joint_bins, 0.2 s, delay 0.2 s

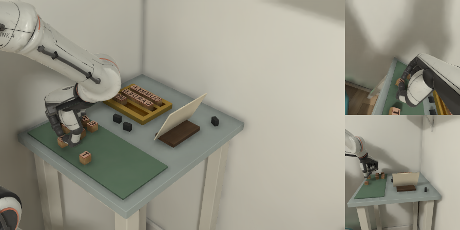R joints 0 -3 135 40 57 -124, 442 149 36, 2 6 -100, 33 94 6, 3, tips 25 48 155, 26 83 157, 9 62 92, -14 58 82, -31 59 74. Torso joints 386. Camera -270 -539 769, 74 38 -55, 49 -87 6

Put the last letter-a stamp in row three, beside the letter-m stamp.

130 142 106 122 135 129 0 128 128 128 128 128 128 128 129 127 128 129 128 128 128 128 128
